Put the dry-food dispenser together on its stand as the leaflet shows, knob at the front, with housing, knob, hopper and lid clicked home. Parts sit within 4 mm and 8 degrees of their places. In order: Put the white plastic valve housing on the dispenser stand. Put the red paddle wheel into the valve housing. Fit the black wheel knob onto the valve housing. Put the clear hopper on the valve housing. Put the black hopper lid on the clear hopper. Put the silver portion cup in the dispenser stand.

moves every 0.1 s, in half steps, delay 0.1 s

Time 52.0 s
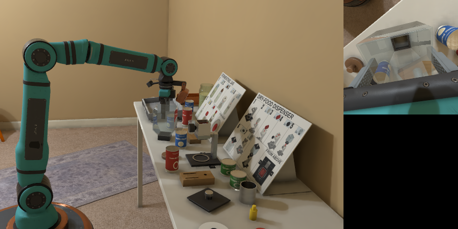C519 R498636645500600500517500599104

R498498500500500500490
R498498500500500500490
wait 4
R499466496
R503430491502498500500
R509392480502496500500
R517374469500492500500
R527372453500490500500
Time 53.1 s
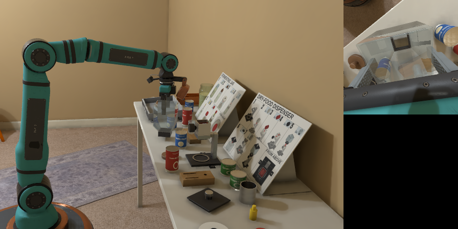C519 R499626644500600500516500599104

R535376438500490500500
R544384423500488500500
R550392413500488500500
R554404406500486500500
R558412401498484500500
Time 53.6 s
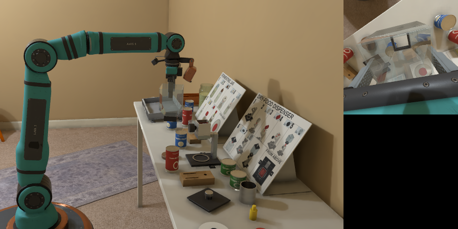C519 R507604631500600501508499600104

R561418397498482498500
R563422395498480498500
R568430392500480498500
R570434390500480500500
R572440390500482500500
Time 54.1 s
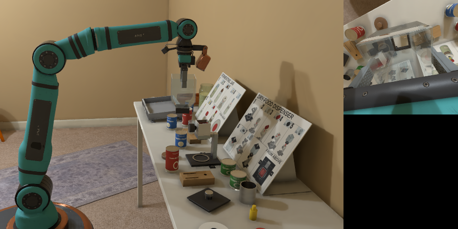C519 R520589611500600500495500600104

R573444390498482500500
R571452392498484500500
R568464397498484500500
R553488418500488500500
R535510445
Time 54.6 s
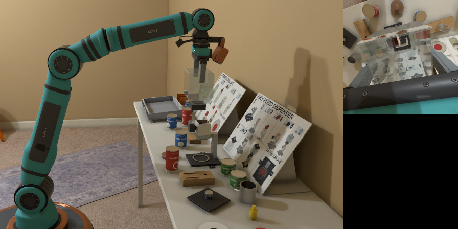C519 R535580588500600500483500599104

R515524472
R504524489
hold
R498506500
hold
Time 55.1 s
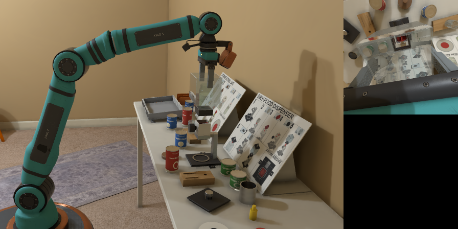C519 R538584585500600500482500598104

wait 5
R496496501
hold
hold
R495514503500498500500
R493530503
R493540503
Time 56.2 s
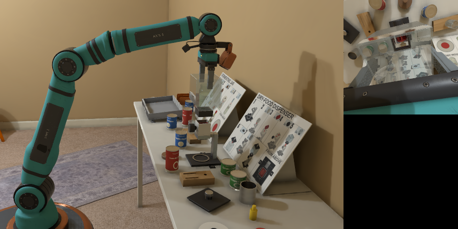C519 R537586585499600500481500598104

R494536501
R496528501
R498522502
hold
hold
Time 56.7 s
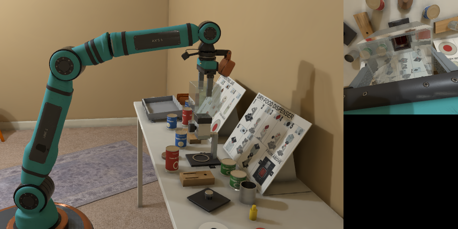C519 R537592585500600500481500598104

R498502500500498500500
hold
hold
hold
R498496500
R498492500
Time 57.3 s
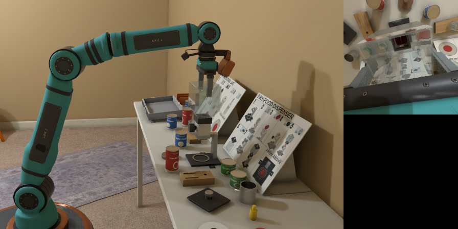C519 R537592585500600500480500598104

R498496500
R498502500
hold
hold
hold
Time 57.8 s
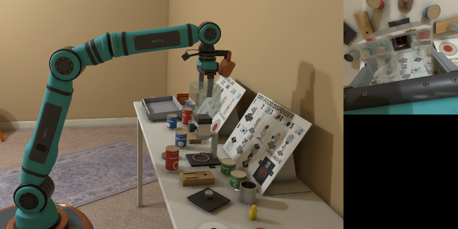C519 R537593585500600500480500598104

hold
R496516501
R496534501
R496536501
R498524502
R498508500
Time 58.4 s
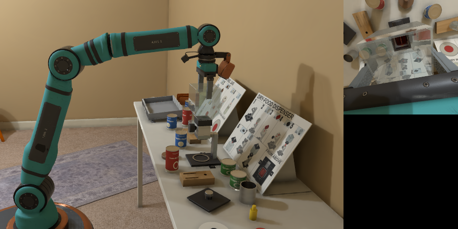C519 R537594585500600500480500598104

R498494500
R498490500
hold
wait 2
R496492501
R496496501500500500510
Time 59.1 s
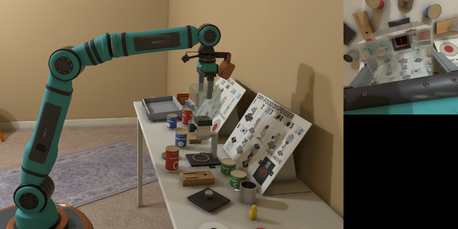C519 R537594585500600500480500598104

hold
hold
hold
hold
R498462500
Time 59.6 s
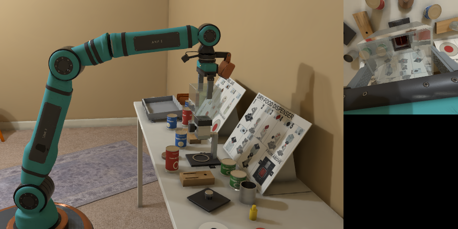C519 R537594585500600500480500598110

R496426497
R493388484500498498500
R489376465500494498500
R482400429500490500500
R477436397500484500460
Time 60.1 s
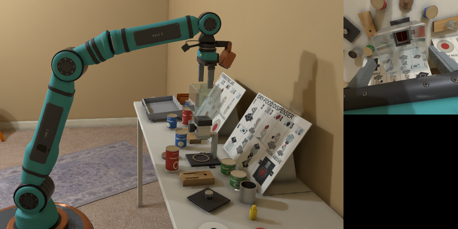C519 R536577581501600500478500597110

R474486371500482500460
R474522364500480500460
R477554367500480500472
R483574373499478502500
R490592380497478501500
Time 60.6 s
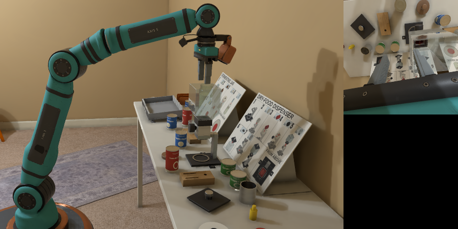C519 R533579558500600501467499594050

R495602387498480499500
R499608396498480499500
R500612402498482499500
R502616406498482499500
R506620409498482499500
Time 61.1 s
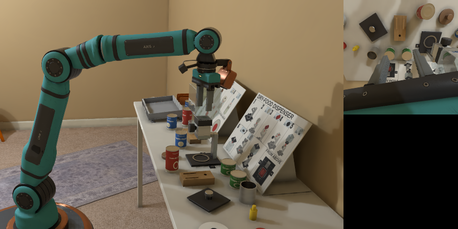C519 R533602535500600500453500588050

R507620411501482498500
R510622414501480498500
R509624415501482498500
R510624417498482499500
R510626420498482499500
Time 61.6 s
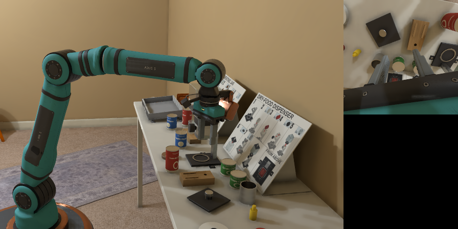C519 R535626518500600501442499582050

R509626425498484499500
R507620440498486499500
R503604457498490499500
R502580476
R499556489500496500500
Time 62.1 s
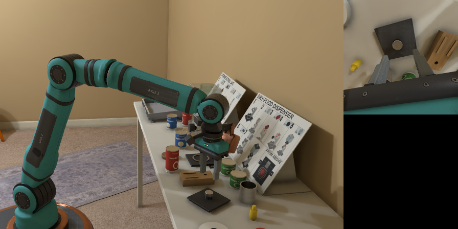C519 R537647507500600500436500577050

R498532496
R497512500
hold
hold
hold
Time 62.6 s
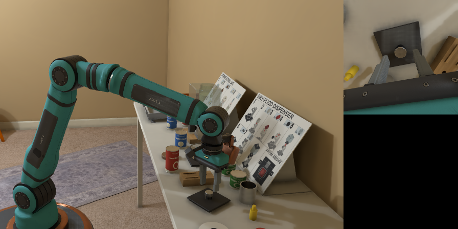C519 R537653506500600501435500576050

R498516499
R500534500
R500552500
R500554500
R497538500
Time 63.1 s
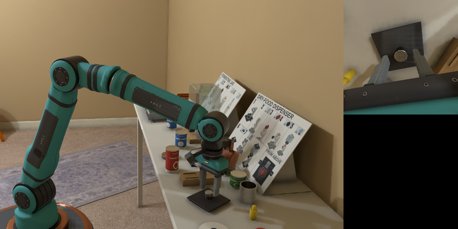C519 R537661506500600501435500576050

R497520500
hold
R497498500498500499460
R499498502497500500460
R499498502499500502460
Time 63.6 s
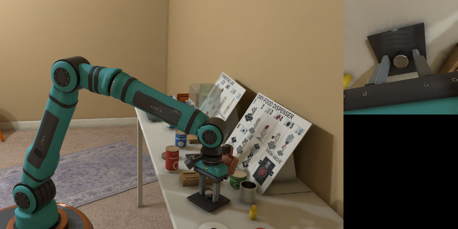C519 R537663506500600500435500576027

R499498502500500500473
hold
hold
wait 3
R499462507500502500500
R500426516500506500500
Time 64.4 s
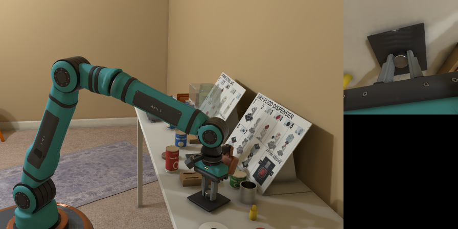C519 R537662506500600500435500576027

R503386534500510500500
R503366549500516500500
R506360562500520500500
R505358568500522500500
R506360572500524500500
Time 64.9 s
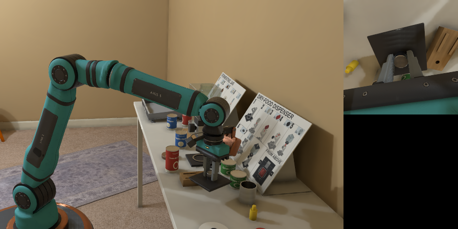C519 R538639515500600500443500582027

R507362573500524500500
R507362574501526498500
R506360576501526498500
R505360574501526498500
R505360574500526500500
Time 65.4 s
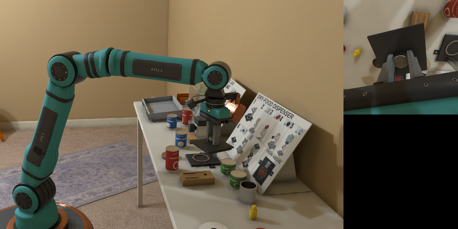C519 R540612529501600500458500591027

R505362575500524500500
R503362575500524500500
R499366581502522501500
R494372589502520501500
R492386604502516501500
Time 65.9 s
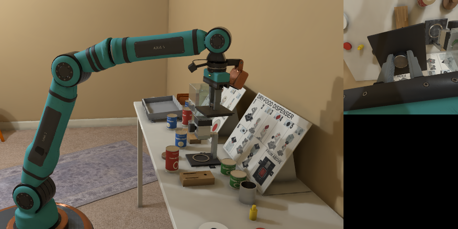C519 R541586544500600500472500596027

R489402618500514500500
R486420631500510500500
R484436640500508500500
R482456644500506500500
R484474642
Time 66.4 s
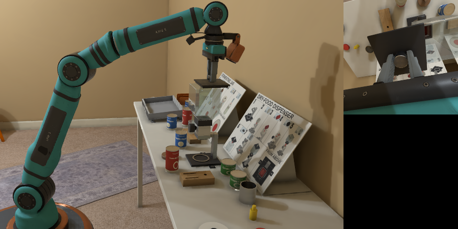C519 R539572566500600500479500598027

R485500613502504500500
R488520581
R491530543
R494530519
R497518507
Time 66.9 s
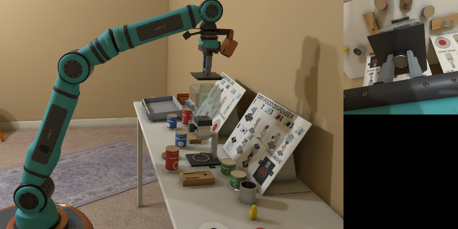C519 R537574585500600500481500598027

hold
hold
hold
hold
R496508499498498500500
R494520501496498499500
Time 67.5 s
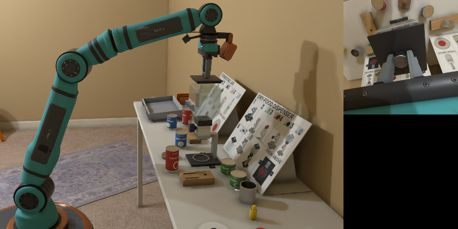C519 R538576585500600500481500598027

R494526501
R496524501496500499500
R496520499
R498516500
R496510501
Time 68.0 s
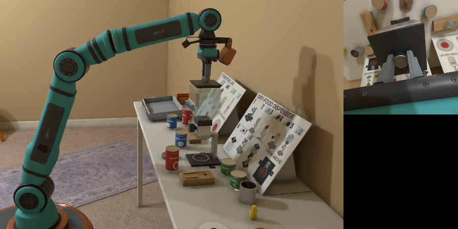C519 R537581585500600498481502598027

R496504501
hold
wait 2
R498512500
R498526500
R496528499
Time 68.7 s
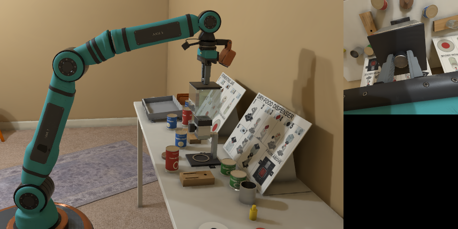C519 R537583585501600498481502598027

R498522500
R498508502
R498494502
R498492502
hold
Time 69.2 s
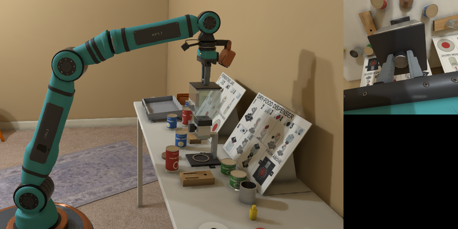C519 R537583585501600498481502598027

hold
hold
R496494501
R496498501500500500517
hold
hold
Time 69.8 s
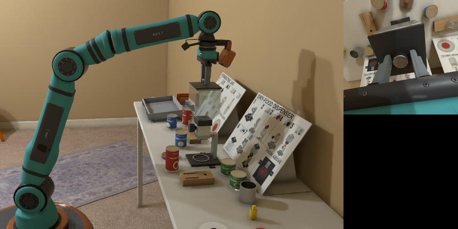C519 R537583585500600498481502598044

hold
R498498500
hold
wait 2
R496460499502500498500
R500426492504500499500
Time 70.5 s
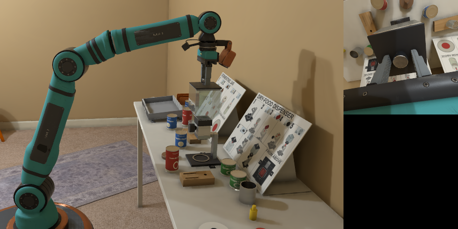C519 R537582585500600498481502598044

R510406461505500493500
R523418425505500485500
R535462393507500475500
R541504376507500467531
R543546374508500459500
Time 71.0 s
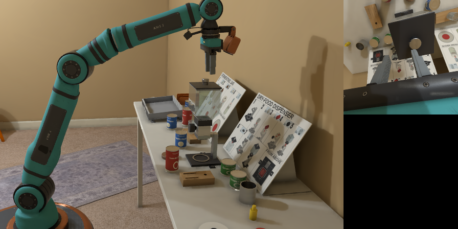C519 R543571569513599503481499598069

R542574380509500455500
R542594390508500451500
R539606398509500447500
R537614405509500447500
R535616407509500447500
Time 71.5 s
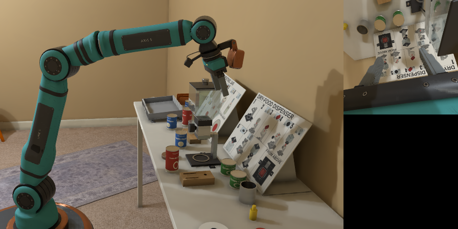C519 R551588550541591509480499598075

R533616409509500447500
R533616407508500449500
R534614405508500451500
R535614403508502453500
R535612401509502455500
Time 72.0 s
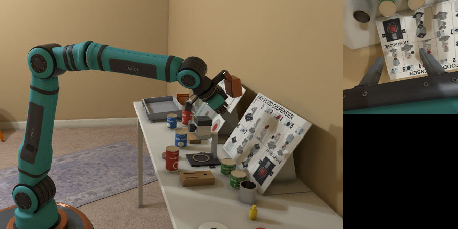C519 R559612530570570515479500598075

R535612401509502457500
R533610401507504458500
R531610402506504460500
R526604417505504466500
R519594437503502474500
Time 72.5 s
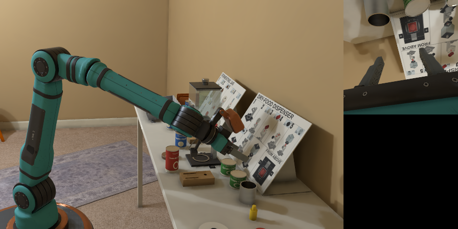C519 R565632514585550517480500598075

R512576462501502484500
R504554480
R499532494501502496500
hold
hold
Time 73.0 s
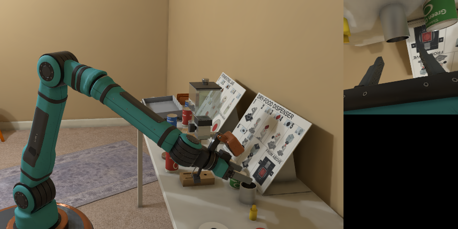C519 R567643509588544517481500598075

hold
hold
R498496500
hold
hold
R498496500
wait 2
R508518501
R516540503
R526560505500498500500
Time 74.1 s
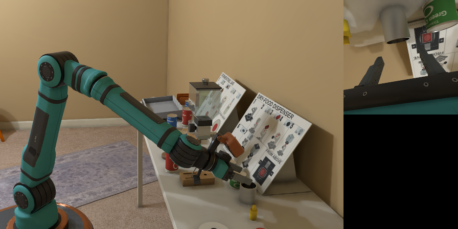C519 R568645509588544517482500598075

R526564505
R518546503
hold
hold
R498498500500500500460
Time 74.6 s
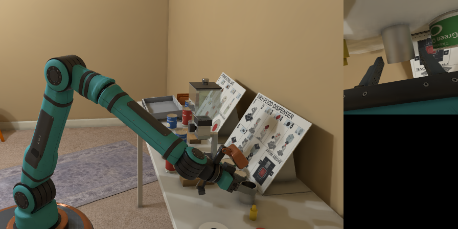C519 R572654509588544517481500598075

R498498500500500500460
R498498500500500500460
R498498502500500500490
R498498502500500500490
R498498502500500500490
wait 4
E494500
E475501
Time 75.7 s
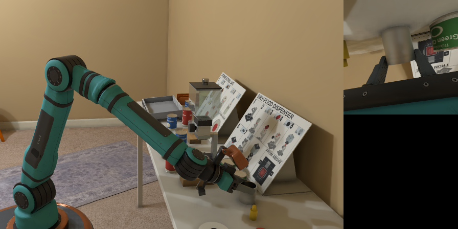C519 R572654509588544517481500598054

E446503
E411505
E380506
E355507
E340508
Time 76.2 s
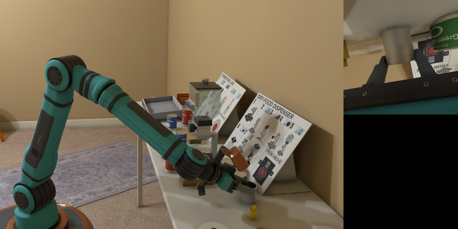C519 R572654509588544517481500598054

E335508
E340508
E356507
E382506
E415504
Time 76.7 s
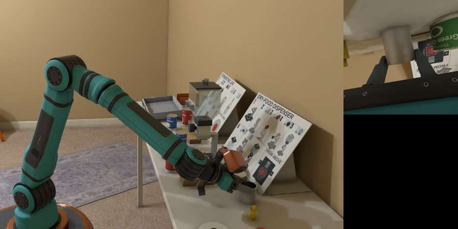C519 R572654509588544517481500598054

E450503
hold
hold
hold
hold
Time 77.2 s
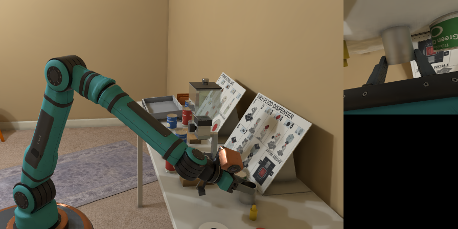C519 R572654509588544517481500598054

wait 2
R494474504498504504500
R487450510499508508500
R471422527498514510500
R455408547497518512500
R438404566498522512500
